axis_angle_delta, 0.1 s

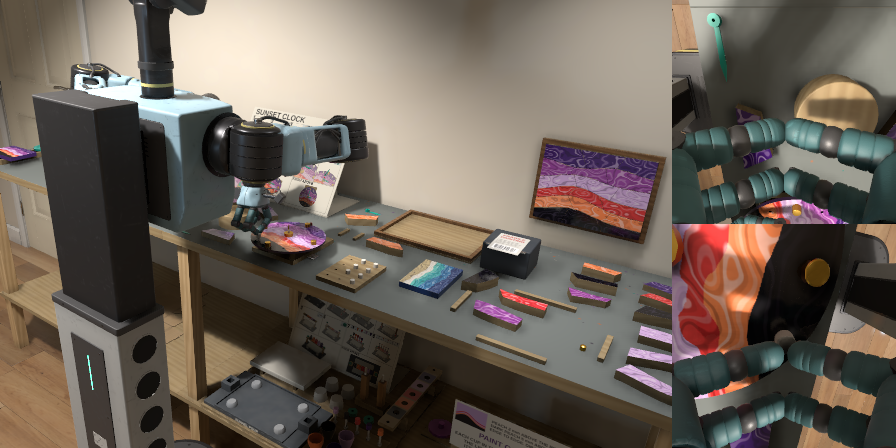R 341 33 45, -15 -6 -99, -97 -18 16, 2, tips 19 -8 109, 19 10 109, -19 6 108, -19 -6 108. L 395 236 127, 0 0 -100, 100 0 0, 0, tips 19 7 108, 19 -6 108, -19 -6 108, -19 7 108. Base. Camera -676 -919 649, 77 52 -38, 57 -82 4

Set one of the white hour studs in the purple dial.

right position: 0.0 0.0 -0.2; gripper: 0.0; thumb: 0.0 0.4 -0.2; index: 0.0 -0.8 -0.6; middle: 0.0 -0.5 -0.3; ring: 0.0 0.5 -0.3
left position: 0.0 0.0 0.0; thumb: 0.0 -0.1 -0.1; index: 0.0 0.1 -0.1; middle: 0.0 0.2 0.0; ring: 0.0 -0.2 -0.1
base: 0.0 0.0 0.0
